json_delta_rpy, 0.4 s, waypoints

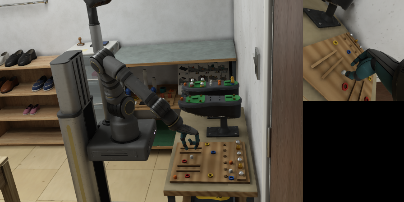R 385 -195 58, 0 0 -100, 100 9 0, 12, tips 13 22 105, 13 56 105, 5 36 62. Base. Camera 515 -1448 790, -20 90 -38, 98 17 -11

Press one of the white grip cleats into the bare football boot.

{"arm": {"position": {"x": -0.2, "y": -1.6, "z": -7.6}, "rotation": {"roll": 0.1, "pitch": 0.0, "yaw": 0.1}, "grip": 0.13, "thumb": {"thumb_x": 0.3, "thumb_y": 0.2, "thumb_z": -0.8}, "index": {"index_x": -0.2, "index_y": 0.3, "index_z": 0.0}, "middle": {"middle_x": -0.2, "middle_y": 0.0, "middle_z": -0.9}}, "base": {"forward": 0.0, "left": 0.1, "turn_left": 0.0}}
